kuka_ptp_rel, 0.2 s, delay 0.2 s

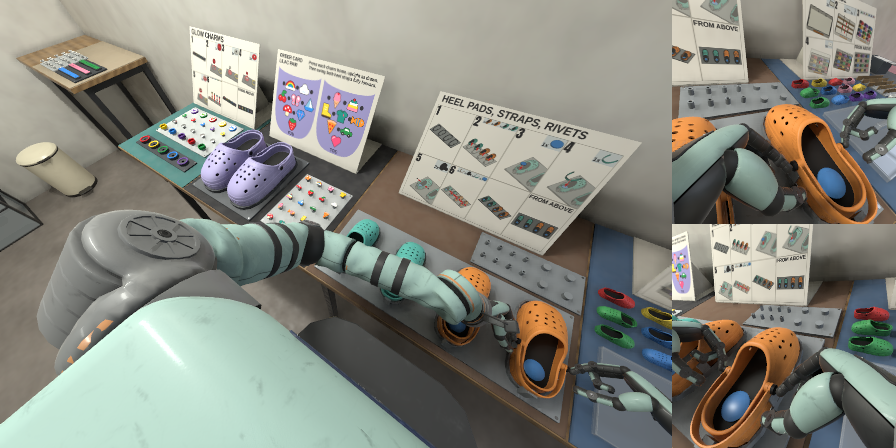R joints 69 88 -120 105 14 30 108, 339 -307 48, -31 74 -60, 94 16 -29, 11, tips 13 22 105, 13 55 105, 6 37 62. L joints 43 12 -69 97 37 -57 120, 338 -190 48, -31 -75 -59, -94 15 29, 11, tips 12 -22 104, 13 -54 105, 5 -37 62. Torso joints 290. Base. Camera 93 40 594, 43 35 -83, 57 -82 -5

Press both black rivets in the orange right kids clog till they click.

R: PTP_REL {A1 0.12, A2 0.16, A3 -0.30, A4 -0.82, A5 -0.75, A6 1.14, A7 0.11}
R: GRIP(12.3)
R: SET_index({index_x 0.0, index_y -1.6, index_z 0.1})
L: PTP_REL {A1 -0.23, A2 0.69, A3 0.06, A4 0.54, A5 0.12, A6 0.16, A7 -0.23}
L: GRIP(12.7)
L: SET_index({index_x 0.1, index_y 2.1, index_z -0.1})
